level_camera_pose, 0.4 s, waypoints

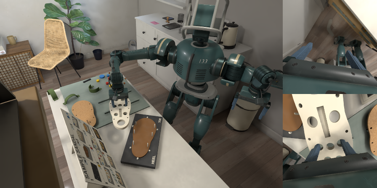R -149 772 831, -1 100 0, -99 -1 -15, 66. L 489 624 619, 0 100 0, -83 0 55, 110. Base. Camera 876, -1 63 77, 100 2 0
R463693458499600500401499485066 L622656405500600500417500555110 B500500500

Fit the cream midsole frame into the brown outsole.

R480692438499600500400499509072
